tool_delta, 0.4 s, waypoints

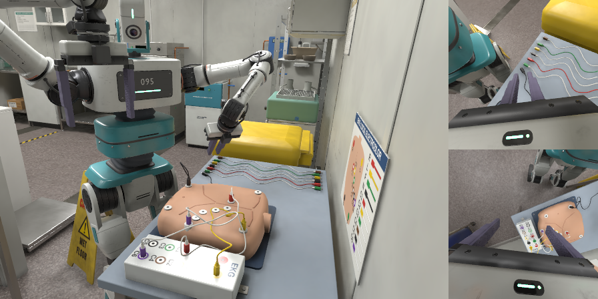R -282 165 663, 0 100 0, 74 0 68, 128. L -29 394 1080, -25 77 58, 92 0 40, 25. Base. Camera 538, 1 34 94, 100 -3 0

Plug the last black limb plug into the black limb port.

R500500500 L459519579534530467500 B500500500
